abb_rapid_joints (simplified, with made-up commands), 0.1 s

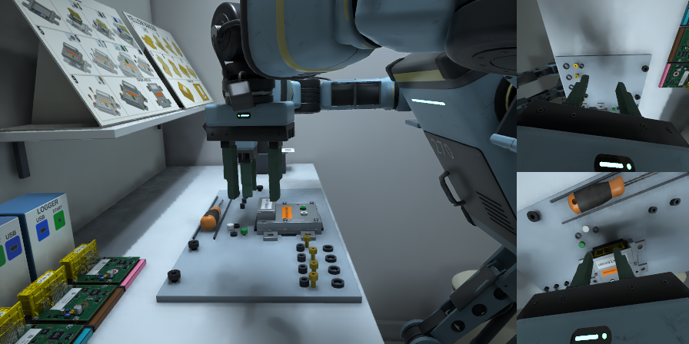R joints 119 7 -84 78 -92 96 76, 532 18 98, -1 0 -100, -9 -100 0, 38. L joints 143 51 -104 105 105 -91 128, 498 270 166, -1 0 -100, 97 -24 -1, 50. Torso joints 365. Base. Camera 451 759 308, 8 -97 -23, -100 -7 -4
T_ROB_R: MoveAbsJ [119.4,6.6,-83.8,77.9,-91.7,96.2,76.2], v10, fine, tool0;
T_ROB_R: g_MoveTo 37.8;
T_ROB_L: MoveAbsJ [143.4,51.1,-103.8,104.5,105.3,-91.2,127.9], v10, fine, tool0;
T_ROB_L: g_MoveTo 50.0;
Set_torso [365.3];
Set_base [0.0,0.0,0.0];

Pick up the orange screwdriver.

T_ROB_R: MoveAbsJ [119.5,7.3,-84.2,75.4,-92.3,95.6,53.5], v150, fine, tool0;
T_ROB_L: MoveAbsJ [143.1,49.6,-104.5,103.6,105.1,-89.7,140.8], v80, fine, tool0;
Set_base [-0.1,0.1,0.0];
